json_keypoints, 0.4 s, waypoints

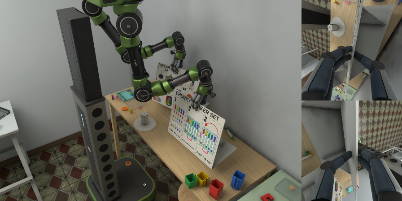R 355 -428 338, -43 1 -90, -90 3 43, 0, tips 0 -6 144, 12 8 147, -12 8 147. L 532 -12 341, -36 -5 -93, 92 12 -37, 0, tips 0 8 144, 12 -5 146, -12 -6 146. Base. Camera -471 -1254 1169, 44 70 -56, 83 -55 -3
{"right": {"points": [406.2, -429.2, 446.7, 363.7, -428.5, 334.0, 345.7, -427.9, 342.6], "thumb": [0.0, -5.5, 144.1], "index": [11.5, 8.2, 146.8], "middle": [-11.5, 7.5, 146.8]}, "left": {"points": [575.4, -6.3, 452.4, 541.1, -10.9, 337.1, 522.7, -13.3, 344.4], "thumb": [0.0, 7.9, 143.6], "index": [11.5, -5.3, 145.5], "middle": [-11.5, -6.2, 146.2]}, "base": [0.0, 0.0, 0.000]}

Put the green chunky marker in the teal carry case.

{"right": {"points": [333.2, -390.6, 442.3, 292.5, -377.8, 329.7, 275.0, -372.1, 338.5], "thumb": [0.0, 18.4, 130.1], "index": [11.5, -15.8, 133.8], "middle": [-11.5, -16.5, 133.8]}, "left": {"points": [601.1, -28.1, 451.7, 578.2, -24.8, 333.5, 559.1, -22.0, 339.0], "thumb": [0.0, -15.0, 130.7], "index": [11.5, 13.5, 135.5], "middle": [-11.5, 17.7, 132.2]}, "base": [0.1, 0.1, 0.000]}
